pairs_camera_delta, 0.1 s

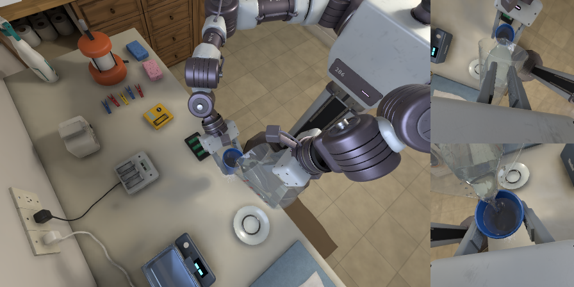R 60 70 668, 42 81 40, -77 55 -31, 63. L 129 46 503, -31 18 93, 65 -68 35, 22. Camera 760, 7 -41 -91

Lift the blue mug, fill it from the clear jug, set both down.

R: position x=+0 y=-1 z=-1 grip=-14 | L: position x=+0 y=-1 z=-1 rotation rx=-0.4 ry=+0.4 rz=-0.2 grip=-21
